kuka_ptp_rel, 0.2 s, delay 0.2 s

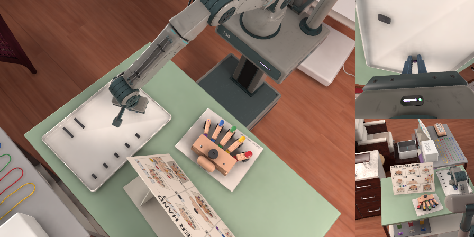R joints 0 58 -9 72 1 60 144, 650 -84 870, -18 -11 -98, 49 -87 0, 13. Torso joints 560. Base. Camera 929 329 1904, -33 -24 -91, -71 70 7

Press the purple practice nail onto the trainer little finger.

PTP_REL {A1 0.75, A2 -0.59, A3 0.70, A4 1.38, A5 0.68, A6 -2.00, A7 -1.08}
GRIP(10.6)
